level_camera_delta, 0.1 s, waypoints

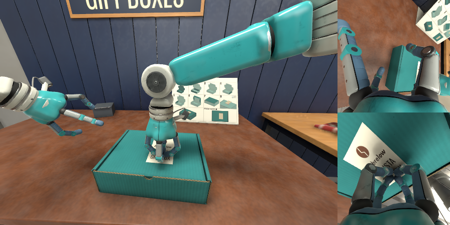R -19 242 261, 0 100 0, -12 0 -99, 7, tips 0 -10 115, 10 0 113, 0 10 114, -9 0 113. L -271 155 329, 34 67 66, 29 -74 60, 70, tips 0 42 123, 95 0 110, 0 -41 123, -94 0 110. Base. Head 0 22. Camera 331, 0 37 93, 100 0 0

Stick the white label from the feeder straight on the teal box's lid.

R500502504502500500536t500481507i518500510m500519509r480500510 L501500499500498500501t500500500i502500498m500500500r497500498 B499500499
